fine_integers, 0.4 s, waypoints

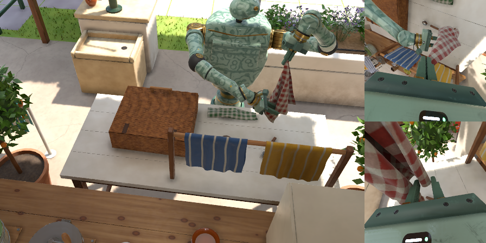R 513 226 265, -4 87 -48, 100 4 -1, 29. L 456 219 521, 26 -34 -90, 0 94 -35, 2. Base. Camera 1771 -70 1474, -67 -10 -73, -14 99 0
51274,22555,26489,-15345,-15893,-8918,2874,45637,21911,52132,-731,28347,-5132,175,0,0,0

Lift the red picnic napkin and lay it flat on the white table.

51297,22553,26453,-15347,-15891,-8917,1874,45627,21895,52142,-722,28347,-5126,335,10,1,0
